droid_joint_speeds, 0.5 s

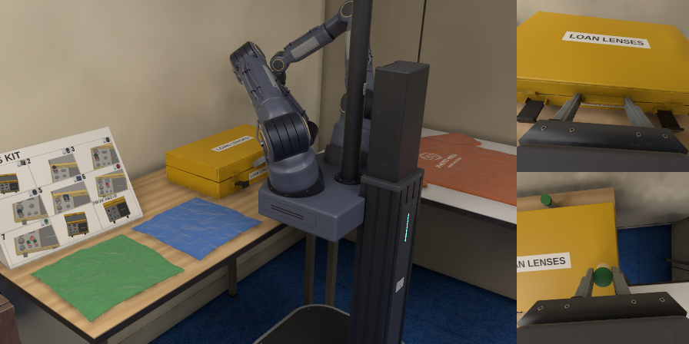R joints 27 29 27 104 -47 44 25, 500 -278 181, 23 1 -97, 2 -100 0, 32. L joints -37 76 25 116 -118 81 152, 375 -98 82, 79 1 -62, 2 -100 0, 80. Torso joints 529. Base. Camera -753 1290 778, 59 -71 -38, -77 -64 0

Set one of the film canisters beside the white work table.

[0.29, -0.57, -0.02, 0.74, 0.16, -0.36, -0.18, 0.73, 0.00, 0.00, 0.00, 0.00, 0.00, 0.00, 0.00, 0.33, 0.000, 0.000, 0.000, 0.000]
